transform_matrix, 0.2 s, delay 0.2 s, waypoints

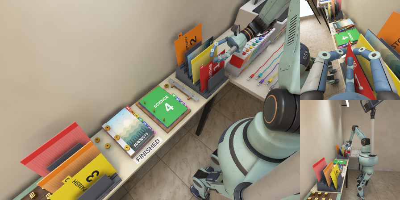R 340 -199 209, 29 86 -42, 70 -49 -51, 19, tips 0 -18 147, 15 9 146, -15 9 146. Base. Camera 59 434 803, 45 -35 -82, -68 -73 -6
matrix: 0.649 0.703 0.292 0.340 0.148 -0.493 0.857 -0.199 0.747 -0.513 -0.424 0.209; gripper: 0.019; thumb: 0.000 -0.018 0.147; index: 0.015 0.009 0.146; middle: -0.015 0.009 0.146
base: 0.000 0.000 0.000

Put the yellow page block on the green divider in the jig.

matrix: 0.430 0.891 0.148 0.385 0.480 -0.365 0.798 -0.268 0.764 -0.272 -0.585 0.239; thumb: 0.000 -0.018 0.146
